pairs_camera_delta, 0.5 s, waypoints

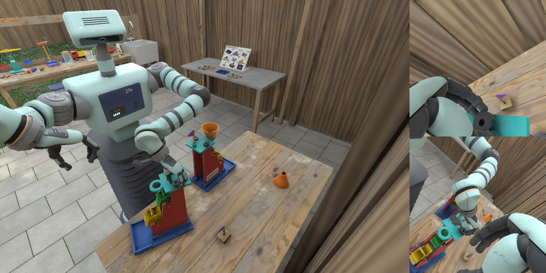R -297 59 453, -6 78 62, 75 -38 54, 34, tips 13 16 104, 20 63 105, 6 62 105. L -108 173 718, 2 81 58, -94 -19 28, 25, tips 12 -20 105, 20 -56 105, 6 -57 106. Base. Camera 867, -3 -81 -59

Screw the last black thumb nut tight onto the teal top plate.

R: position x=+1 y=-1 z=+0 rotation rx=-0.1 ry=+0.0 rz=+0.0 grip=+1 thumb thumb_x=+0 thumb_y=+0 thumb_z=+0 index index_x=+0 index_y=+0 index_z=+0 middle middle_x=+0 middle_y=+0 middle_z=+0 | L: position x=+0 y=+0 z=+0 rotation rx=+0.5 ry=+10.9 rz=+8.0 grip=-17 thumb thumb_x=+1 thumb_y=-11 thumb_z=-2 index index_x=-1 index_y=+5 index_z=-1 middle middle_x=+0 middle_y=+6 middle_z=-2 | base forward=+0 left=+0 turn_left=+0.0
